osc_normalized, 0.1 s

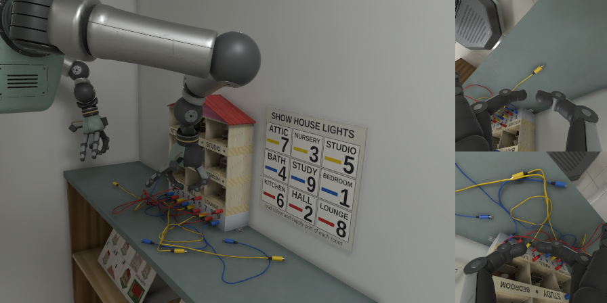R 439 -154 148, 10 17 -98, -62 78 7, 11, tips 0 -15 129, 23 102 129, 0 13 130, -23 101 131. L 427 387 130, 16 -21 -96, 75 66 -1, 12, tips 0 16 129, 23 -102 129, 0 -14 131, -23 -103 129. Base. Camera -169 -1054 542, 62 74 -25, 77 -63 4

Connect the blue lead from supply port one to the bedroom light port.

[-0.056, 0.012, -0.003, 0.007, -0.012, 0.231, 0.80, 0.000, 0.000, 0.000, 0.000, 0.000, 0.000, 0.000, 0.000, 0.000, 0.000, 0.000, 0.000, 0.000, 0.000, 0.000, 0.000, 0.000, 0.000, 0.81, 0.000, 0.000, 0.000, 0.000, 0.000, 0.000, 0.000, 0.000, 0.000, 0.000, 0.000, 0.000, 0.000, 0.000, 0.000]
